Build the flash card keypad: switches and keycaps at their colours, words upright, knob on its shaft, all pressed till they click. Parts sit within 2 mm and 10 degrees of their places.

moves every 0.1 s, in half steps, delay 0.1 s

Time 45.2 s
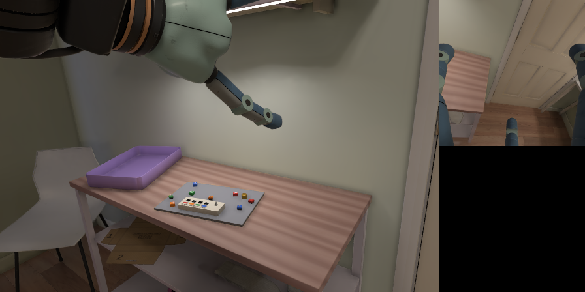C517 R511497341572522566564515425142t500418647i571541647m429541647e393441316

hold
B504500500
B514500500
B528500500
B541500500
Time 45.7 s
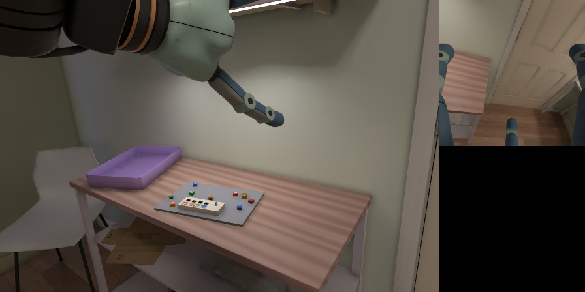C517 R513497345572522566564515425142t500418647i571541647m429541647e396441321

B551500500
B558500500
B561501501
B562501501
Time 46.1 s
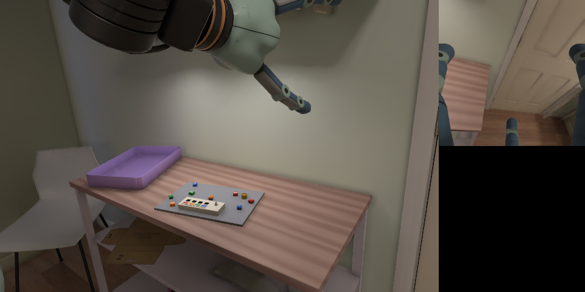C517 R531497368572522566564515425142t500418647i571541647m429541647e411441340

B558500500
B550500500
B540500500
B528500500
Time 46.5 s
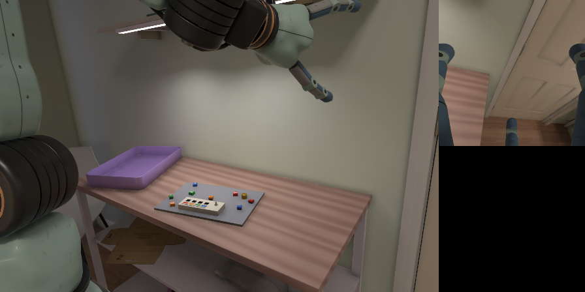C517 R543498384572522566564515425142t500418647i571541647m429541647e424441358

B515500500
hold
hold
hold
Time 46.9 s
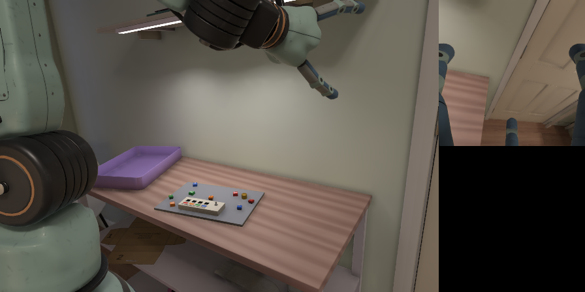C517 R545497386572522566564515425142t500418647i571541647m429541647e427441361

hold
hold
hold
hold
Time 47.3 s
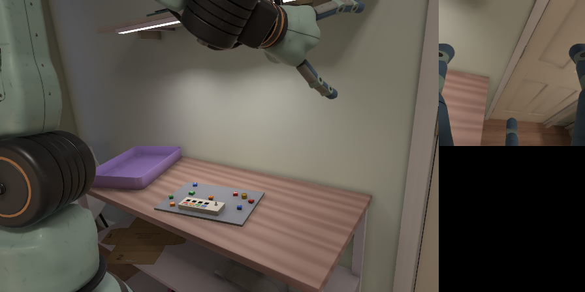C517 R545497386572522566564515425142t500418647i571541647m429541647e427441361

hold
hold
hold
hold
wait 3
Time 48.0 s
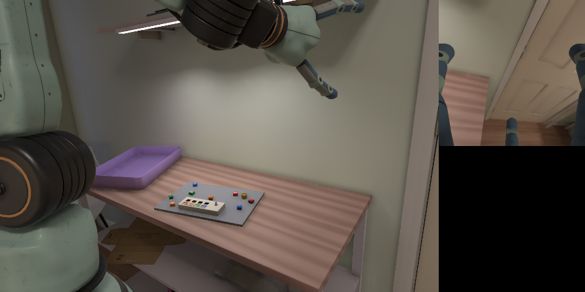C517 R545497386572522566564515425142t500418647i571541647m429541647e427441361

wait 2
R499500502t500505500i495497500m505497500
R496502507496500502500t500512500i490494500m510494500
R488506516492500507500i490494500m510494500
R480512528488498509500t500510499i491495499m509495499
R468522540480498514500t500506500i491495500m509495500
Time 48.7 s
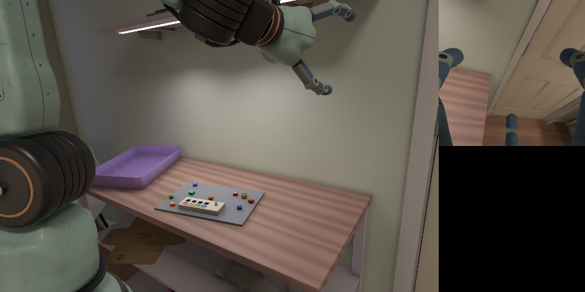C517 R542499390570528565564514425122t500431647i560534647m440534647e423441361

R462534550476498518500t500505500i490495500m510495500
R456544558472498521500t500505500i490494500m510494500
R454554561471496523500t500507500i490494500m510494500
R455560559471496523500t500508500i490494500m510494500
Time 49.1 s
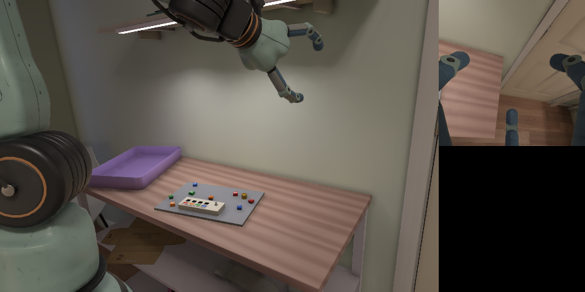C517 R533509402563551558564509423100t500438647i548528647m452528647e416441356

R455566559470496524500t500508500i490494500m510494500
R457572560470494524500t500508500i490494496m510494496
R457576560470494524500t500508500i490494492m510494492
R457580560471496523500t500509500i489494487m511494487
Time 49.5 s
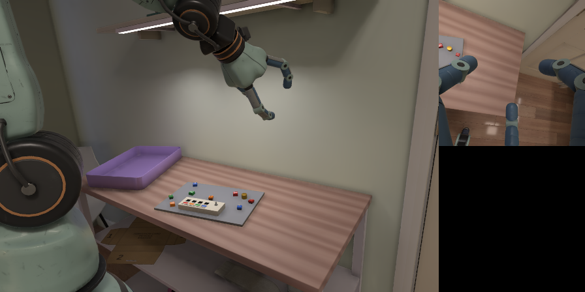C517 R523525415551572547565503424074t500448647i536520643m464520643e423440351

R455584559473496524500t500510498i490494489m510494489
R456586558472496525500t500512493i490494493m510495493
R457590560472494525500t500512489i491495497m509495497
R457594560473494524500t500512488i493496499m509495499
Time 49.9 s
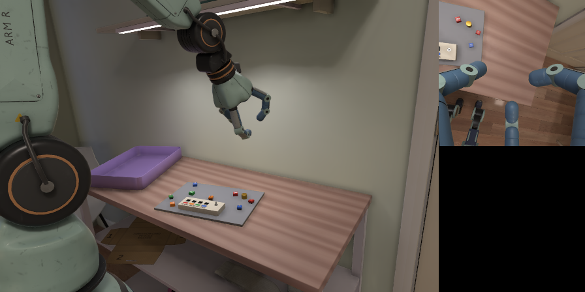C517 R512546430533590530569499427043t500464638i522513633m478513633e438441359

R456598562475494525500t500511492m504497500
R457598560475494525500t500508496i496498500m504497500
R458600559475494525500t500506499i497498500
R458602559476494526500t500505500
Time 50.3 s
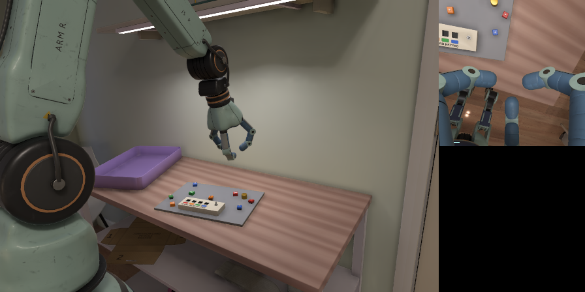C517 R502569442514598512572498431029t500474633i518510632m482510632e454448380

R460596555479494525500t500505500
R468578544485494519500t500503500
R475560532488496514500t500504498i496498498m504498498
R486534520493498508500t500503500i499500500m501500500
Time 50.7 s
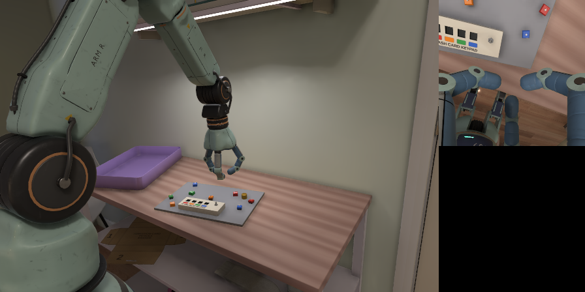C517 R495584451501600500574499433022t500479632i516509632m484509632e463460397

R494516510498500503500t500503499i496498498m504498498
R497504501501500503500t500499501i501501501m499501501
Rt500500501m498501501
R500500500
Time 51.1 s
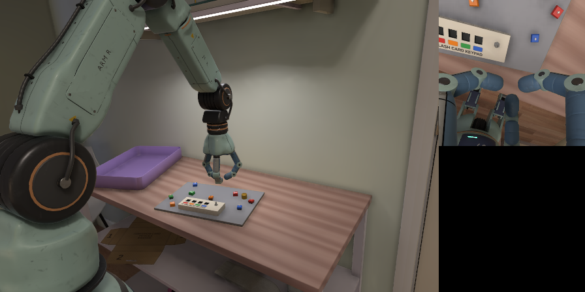C517 R495585452500600500575500433021t500479632i515509632m485509632e464462399

Rt500501500
R502502501
R503506502501500498500
R510512503504500498500
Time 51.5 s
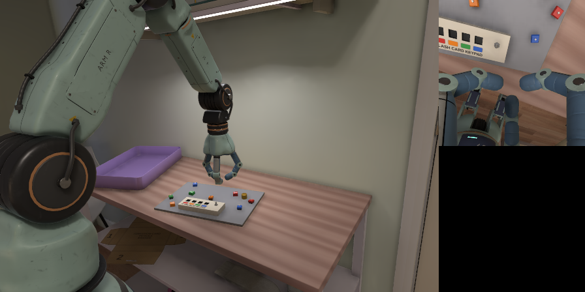C517 R495586452500600500575500433023t500480633i516510632m483510632e464462400

R522526510
R536540518
R544548523500498500500
R544550523
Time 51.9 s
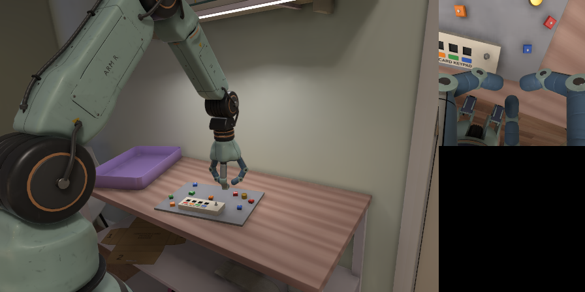C517 R502594455501600501575501434023t500480633i516510632m483510632e469469405

R532548516
R522544510
R510530506
R503518502
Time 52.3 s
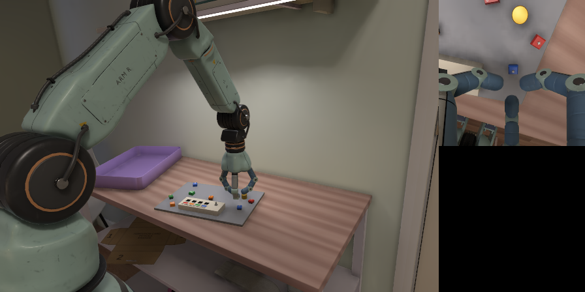C517 R507603458501600501575501434023t500480633i516510632m483510632e474477409

R498508499
hold
hold
R500500500
R500502500
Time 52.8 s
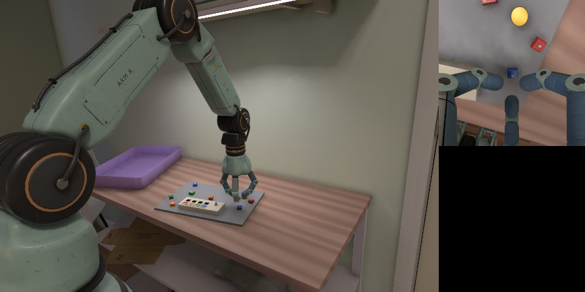C517 R507604458501600502575501434023t500480633i516510632m483510632e474477410

R501514498
R501524498
R503532499
R503532499
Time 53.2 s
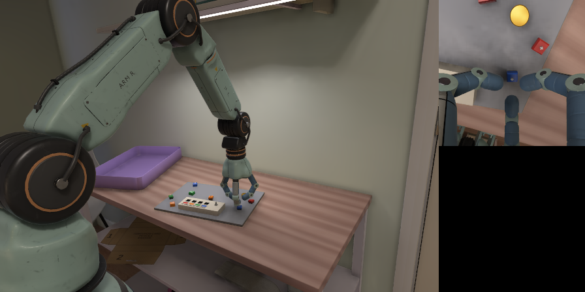C517 R507608458501600502575500434023t500480633i516510632m483510632e476480411

R500524500
R500514500t500505500i496498500m504498500
R498510499
Rt500505500i496497500m504498500
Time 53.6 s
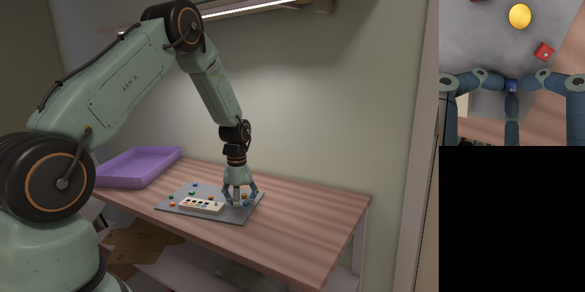C517 R507612458501600502575500434016t500484633i513508632m486508633e477483413

Rt500504500i496497500m504497500
Rt500499500i501500500m504497500
Rm504497500
Rt500501499i498499499m501500499
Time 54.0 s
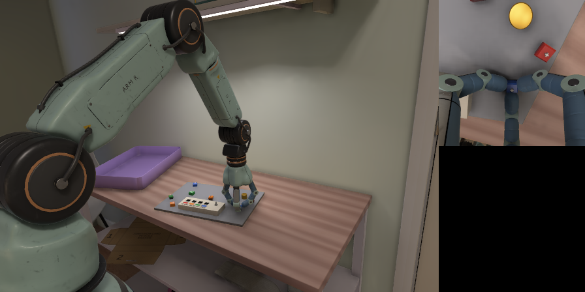C517 R507612458501600502575500434013t500484633i514508633m489506633e476482413

Rt500504498i495497497m503499497
R502496501m502499498
R499490502
R489476503500502500500
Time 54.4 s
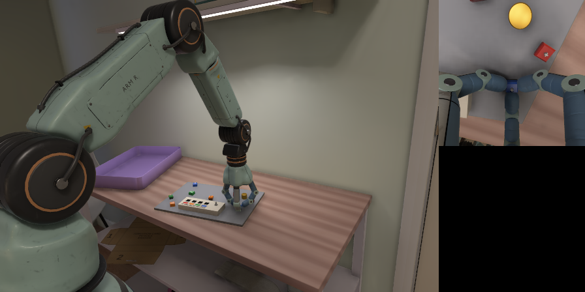C517 R507611458501600502575501434013t500485633i513508633m489506632e476482412

R475464504500506500500
R448462510500514500500
R423470514500520500500
R410482518498524499500
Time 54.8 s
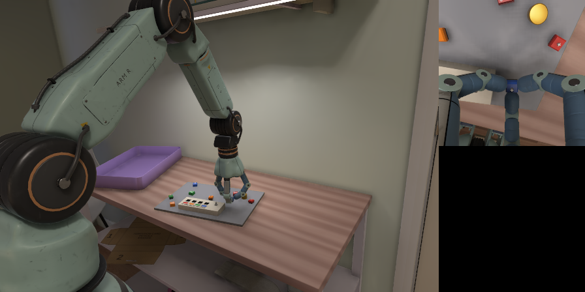C517 R497604460501600502569501427013t500485633i513508633m489506632e469475411

R410494518500524500500
R433504513500518500500
R459510507500510500500
R480512503499504502500
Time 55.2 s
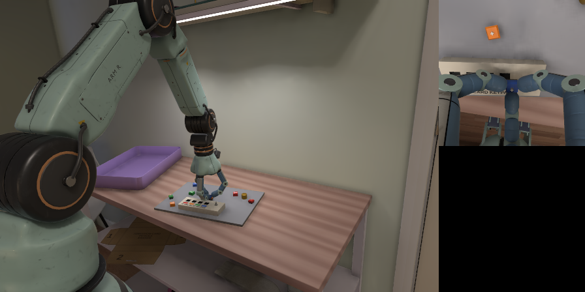C517 R482604463502600502558500419013t500485633i513508633m489506632e462473413

R495510502
hold
hold
hold
R500502500
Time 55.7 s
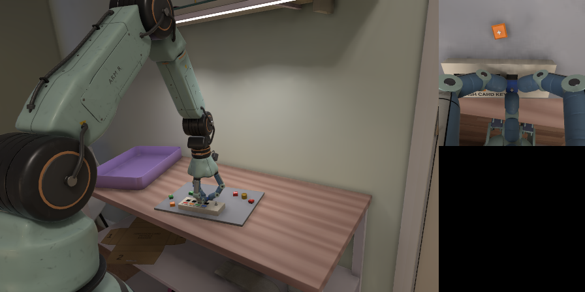C517 R481606463501600501558500418013t500485633i513508633m489506632e462474414

R500506500500502500500
R500508500
R500510500
R500510500m502499499
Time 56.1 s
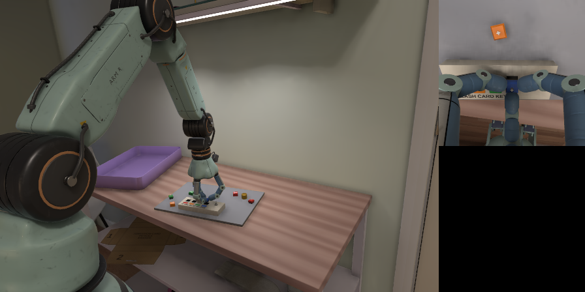C517 R481607463501600501557500418013t500485633i513508633m489506632e462475415

R500510500
R500508500
R500506500
hold
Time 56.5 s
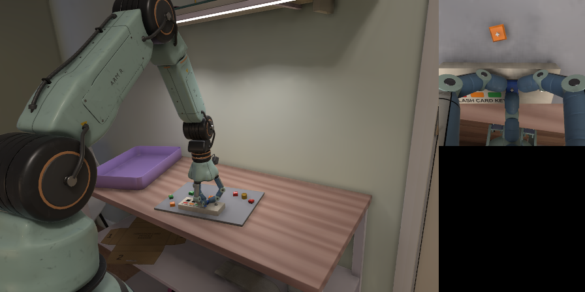C517 R481609463501600501557500418013t500485633i513508633m489506632e463476416

hold
R500504500
R501506498
R501510498
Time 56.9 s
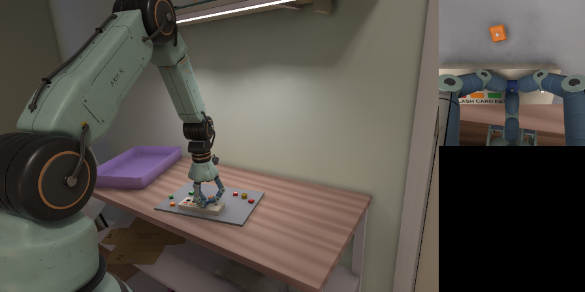C517 R481609463501600501557501418013t500485633i513508633m489506632e463476416

R500512500i495495496m502498499
Rt500504497i494495496
hold
hold
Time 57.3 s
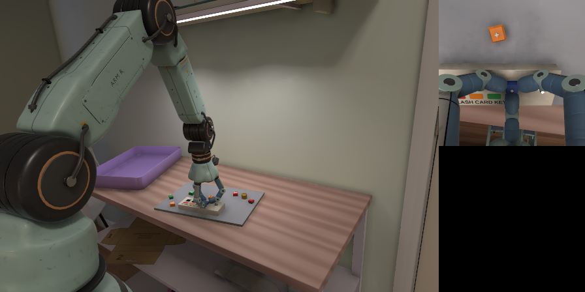C517 R481609463501600502557501418013t500485632i513509632m489507632e463477416

R500504500
R500500500t500503499i495496498m502498500
R500498500t500501499i498499499m501499500
R500498500t500499500i501501500m499501500
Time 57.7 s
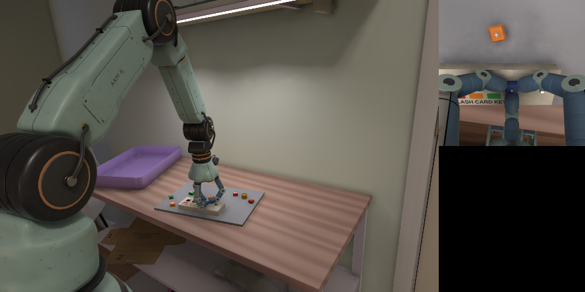C517 R481609463501600501557500418013t500485633i513508633m489506632e463476416

R500494500t500497499i503502499m497502499
R497488501t500496500i504502500
R494486503500502500500t500497500i503501500m496503500
R485488510500504500500m496502501
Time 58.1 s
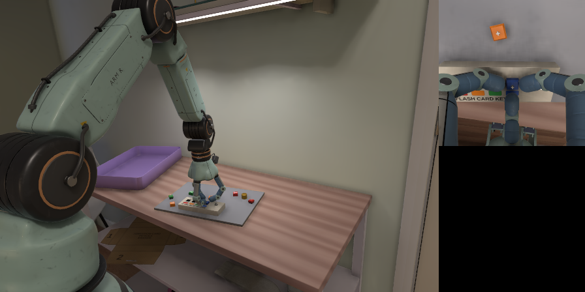C517 R480607463501600501556500417020t500481632i516510632m486508631e462475415

R461492528500510500500
R432498547500516500500
R412502558501520498500
R403500567501522498500
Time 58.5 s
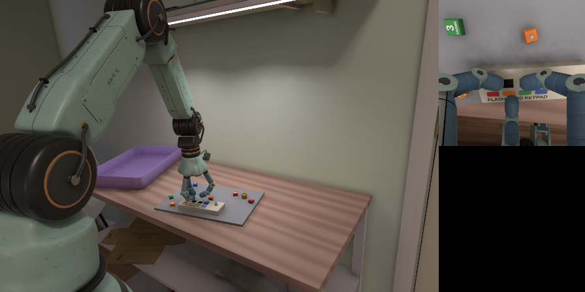C517 R467606472501600501547501412022t500481632i516510632m483510632e455476419

R406500564500522500500
R417500557502520501500
R444502537502512501500
R470500520502506501500
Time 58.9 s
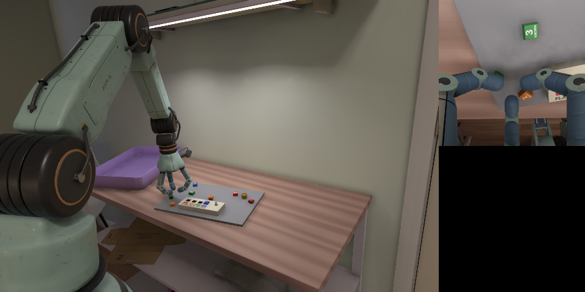C517 R450606484502600501535501406022t500481632i516510632m483509632e445481425

R489500507
hold
hold
R500510500
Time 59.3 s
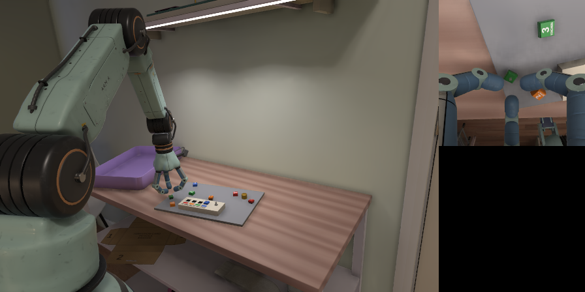C517 R448606485501600502534501406022t500481632i516510632m483509632e445481425

R498518499
R497522501
R497522501
R500518500
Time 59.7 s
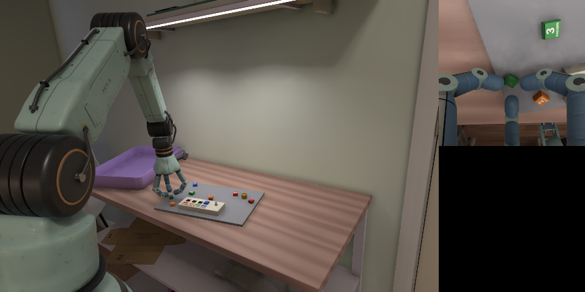C517 R448611485501600502534501406022t500481632i516510632m483509632e445484427

R500512500500502500500t500505500i496497500m504498500
R500506500
R500504500500500500500t500505500i496497500m504498500
Rt500504500i496497500m504498500
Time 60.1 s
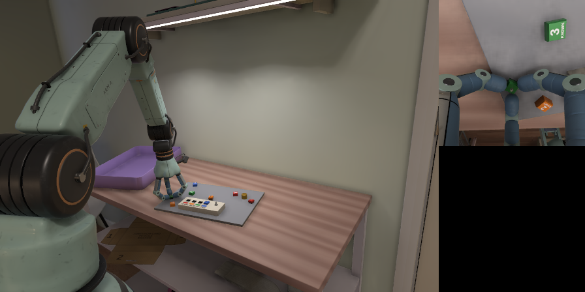C517 R448612485501600502533501406014t500485632i513508633m486508632e445485428

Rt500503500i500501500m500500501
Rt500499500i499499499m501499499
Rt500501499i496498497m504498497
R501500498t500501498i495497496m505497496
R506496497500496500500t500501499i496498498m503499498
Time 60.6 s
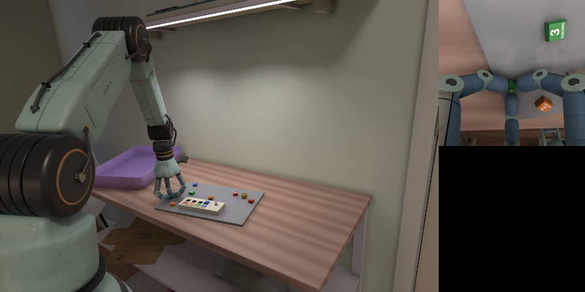C517 R448612485501600502533501406013t500486632i513507633m487507632e445485427

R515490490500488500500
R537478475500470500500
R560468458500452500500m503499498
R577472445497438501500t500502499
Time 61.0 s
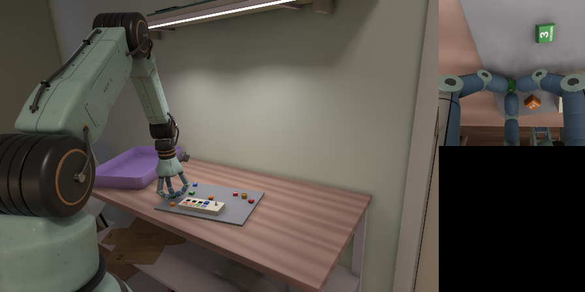C517 R453609481501600502548501412012t500486632i512507632m487507632e449480423

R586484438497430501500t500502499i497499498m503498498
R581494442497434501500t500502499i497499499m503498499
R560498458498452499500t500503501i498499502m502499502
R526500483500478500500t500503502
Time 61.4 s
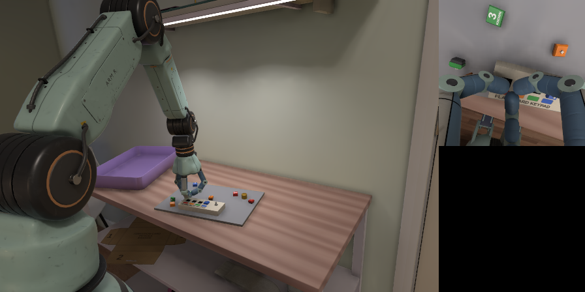C517 R472606468501600501584500446004t500489631i508505631m491505630e457475417

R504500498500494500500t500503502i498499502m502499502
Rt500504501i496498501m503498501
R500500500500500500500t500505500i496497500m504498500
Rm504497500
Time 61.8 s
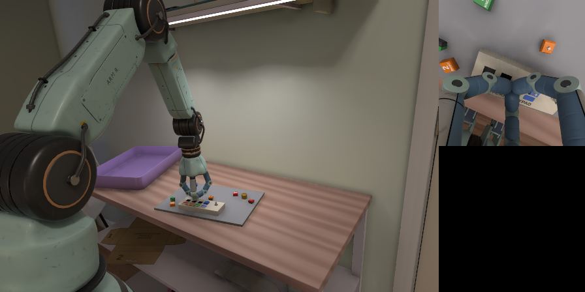C517 R473606468501600502586500449000t500492633i507504634m492504633e458475416

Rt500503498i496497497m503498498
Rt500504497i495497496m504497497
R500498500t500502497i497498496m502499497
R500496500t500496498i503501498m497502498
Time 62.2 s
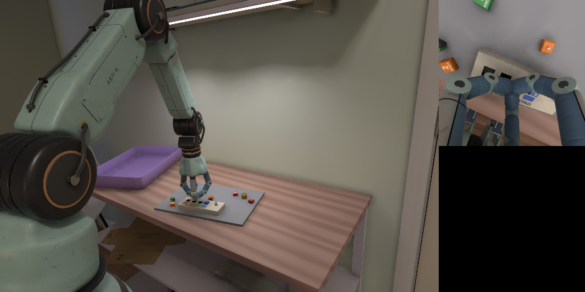C517 R473606468501600502586500449000t500493634i506504634m493504633e458475416

R500492500t500489500i509505499m492505499
R500488500t500488501i510506500m490506500
R500488500t500491500
R500492500
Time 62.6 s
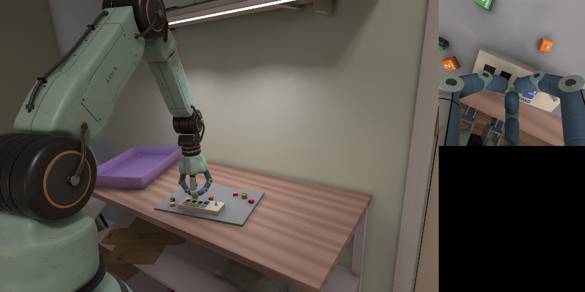C517 R473604468501600502586500449020t500481633i515509633m485509632e458473415

R500494500t500499499i502501500
hold
hold
hold
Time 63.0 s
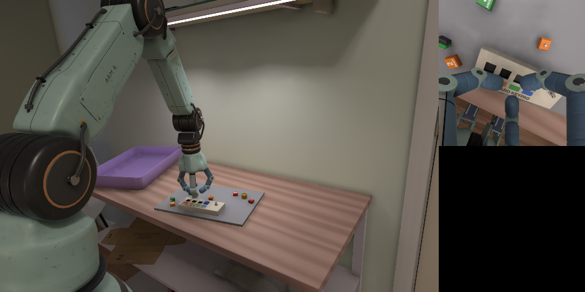C517 R473603467501600502586500449023t500480632i517510633m483510633e457473415

R493500508498506499500t500497500i503501500m497501500
R480500519500516500500
R456502542500534500500
R436502560501552498500
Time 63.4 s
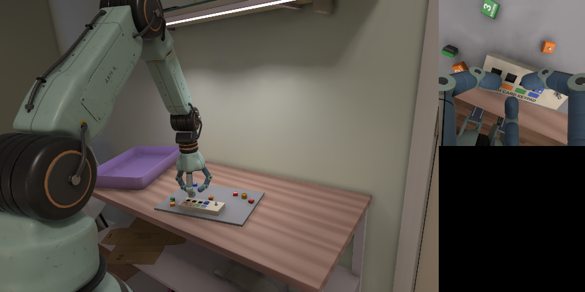C517 R468603472501600501578500438029t500478632i519511633m480511633e455474417

R428502567501558498500
R436500560502552501500
R459502539502534501500
R481502517500516500500
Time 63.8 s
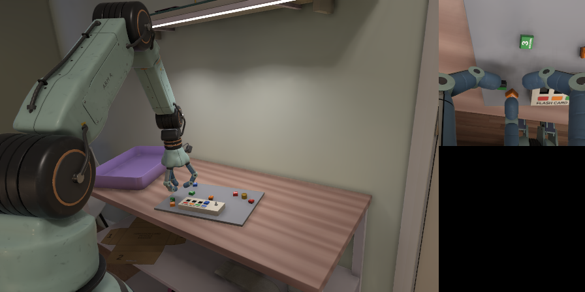C517 R454603485501600501550501413029t500477632i519511633m480511633e448479423

hold
R499500502
hold
hold
R501506498510500494500
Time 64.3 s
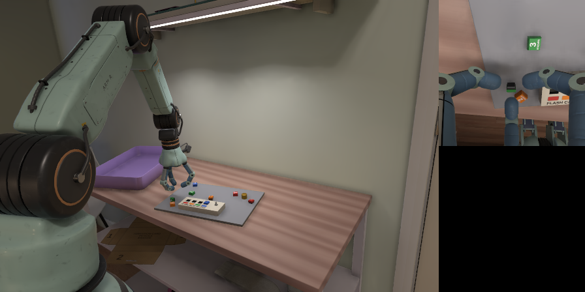C517 R454603485501600501549501413029t500477632i519511633m480511633e447480424

R499512497518500489500
R498516496521500487500
R498520499521500487500
R498518499517500491500
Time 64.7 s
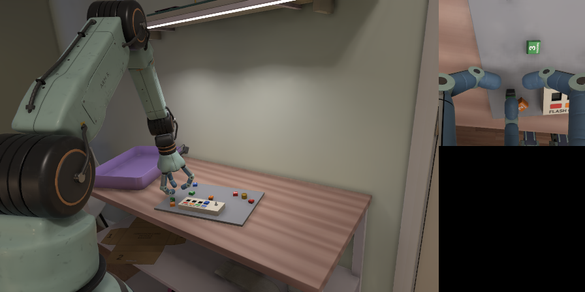C517 R454607485510598516549509413029t500477632i519511633m480511633e446477422

R498516499510500494500
R499512497506500497500
R500508500
R502504504
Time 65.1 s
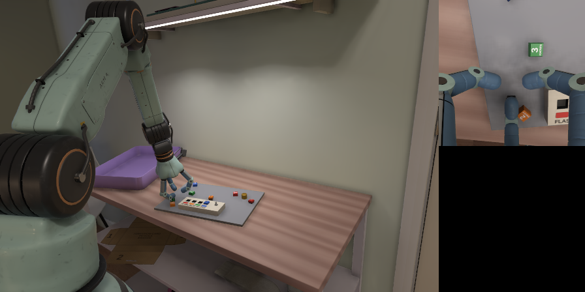C517 R454609485512597521549512414029t500477632i519511633m481511632e445478423

R504502505m499501501
R505500507
R505500507
R505502507
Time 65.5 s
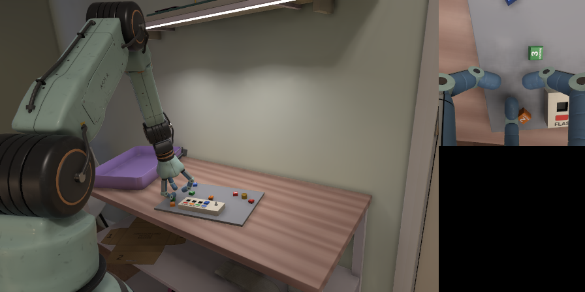C517 R455609486512597521549512414029t500477632i519511633m481511632e445478423

R505502507m499502502
R505502507
R505502507m498502502
R505502507
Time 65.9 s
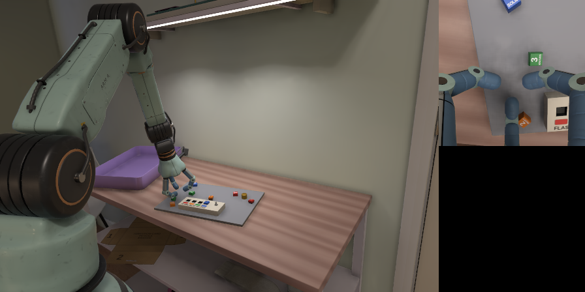C517 R456609488512597521549512414029t500477632i519511633m481511632e446479424

R507502508
R507502508
R505502507
hold
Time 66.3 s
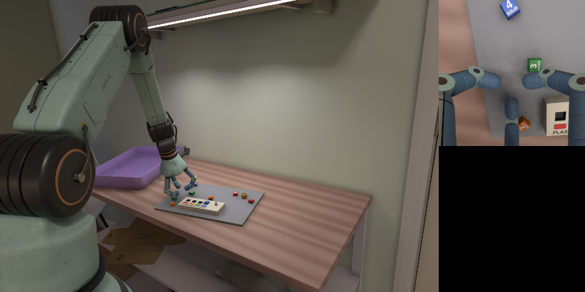C517 R457609490512597521549512414029t500477632i519511633m480511633e446480424

hold
hold
hold
R500500500
R500498500
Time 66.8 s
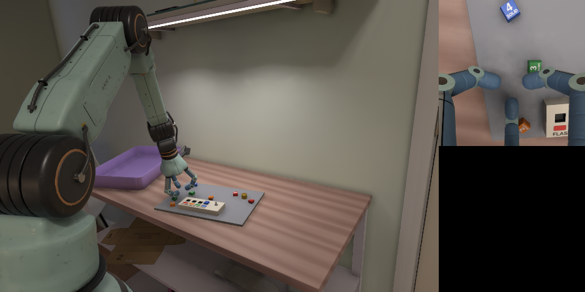C517 R457609490512597521549512414029t500477632i519511633m480511633e446480424

R500494500
R500488500t500501500i499500499m501500500
R499480497495500502500t500503499i496498498m504497498
R497476494490500506500t500504498i495497497m506496496
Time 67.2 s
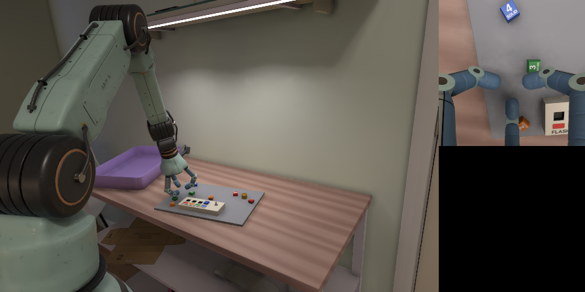C517 R457606489512597519549511414028t500478632i519511632m480512633e446479423

R489476482483500509500t500501500i499499500m502498499
R482480471479500513500t500502499i498499499m503498498
R481484469479500513500t500499501i501500501m499500501
R484492472482500511500t500501499i497498499m503498499
